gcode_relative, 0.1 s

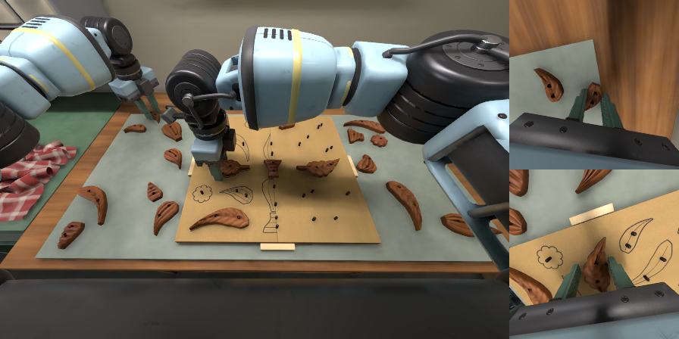R 468 84 40, 0 0 -100, 100 -8 0, 51. L 698 338 28, 0 -1 -100, 91 -42 0, 26. Base. Head 0 55. Camera 221 0 381, 57 0 -82, 0 -100 0

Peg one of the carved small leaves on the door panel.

T1 G91 G1 X1.3 Y1.8 Z9.6 A0.0 B0.0 C-0.3 S50.1
T2 G91 G1 X0.0 Y0.0 Z0.0 A0.0 B0.0 C0.0 S0.0
